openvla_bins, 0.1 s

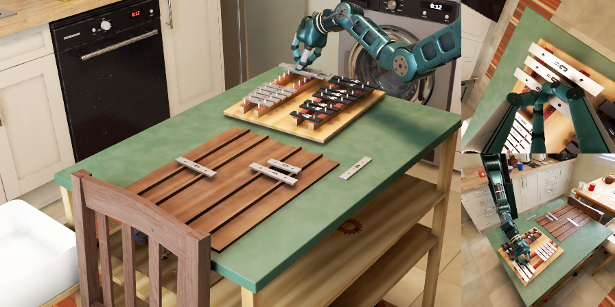R 206 -272 1951, -29 66 70, 74 61 -28, 11, tips 0 10 143, 14 8 152, -13 8 152. Base. Camera 802, -5 -87 -48

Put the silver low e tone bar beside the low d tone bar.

128 129 129 128 129 127 13 128 128 128 128 128 128 128 128 128 128 128 128
